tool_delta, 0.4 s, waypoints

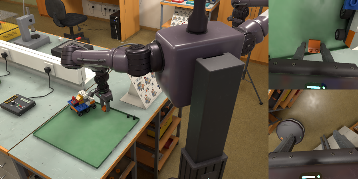R 561 668 1367, 0 100 0, 95 0 32, 110. L -197 948 1181, 0 100 0, -66 0 75, 41. Base. Camera 970, -2 57 82, 100 3 0

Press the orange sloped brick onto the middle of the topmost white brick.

R501499500500500500500 L500500500500500500460 B500500500
